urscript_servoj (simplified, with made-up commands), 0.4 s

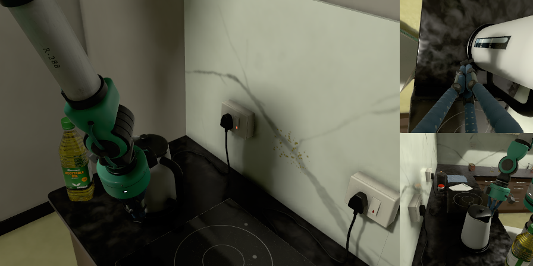R joints -33 -10 77 91 56 9 -10, 458 322 68, 16 26 -95, 17 94 29, 2. Torso joints 161. Camera 359 -400 748, 28 79 -54, 95 -33 0
servoj([-0.5696, -0.1694, 1.3401, 1.5969, 0.9721, 0.1650, -0.1806])
rq_move(251)
set_torso([0.161])

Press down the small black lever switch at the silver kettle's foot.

servoj([-0.5822, -0.1787, 1.4484, 1.5031, 1.0144, 0.1575, -0.2107])
rq_move(254)
